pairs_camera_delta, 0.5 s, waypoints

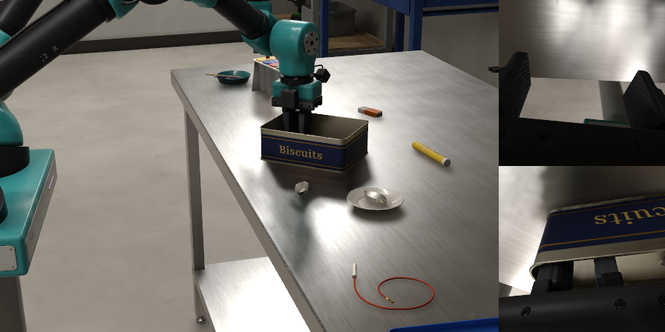R 103 -82 1778, 3 94 35, 89 13 -43, 22. L 23 -291 1968, 2 94 35, 10 34 -93, 94. Camera 589, -2 -94 -35

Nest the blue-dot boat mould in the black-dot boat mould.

R: position x=+5 y=+18 z=+0 rotation rx=+0.2 ry=-0.2 rz=-0.1 | L: position x=+0 y=+0 z=+0
